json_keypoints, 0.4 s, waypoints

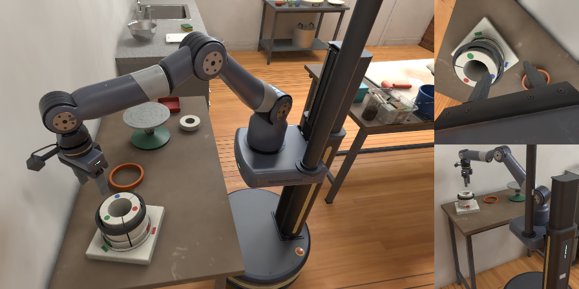R 611 283 178, 0 0 -100, 82 -57 0, 64. Base. Camera 357 750 700, -11 -75 -65, -99 12 3
{"arm": {"points": [610.8, 282.9, 298.1, 576.2, 306.6, 178.2, 645.0, 259.1, 178.1]}, "base": [0.0, 0.0, 0.000]}

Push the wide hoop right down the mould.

{"arm": {"points": [624.2, 272.8, 265.3, 610.9, 282.5, 145.3, 637.8, 263.9, 145.3]}, "base": [0.1, 0.0, 0.000]}
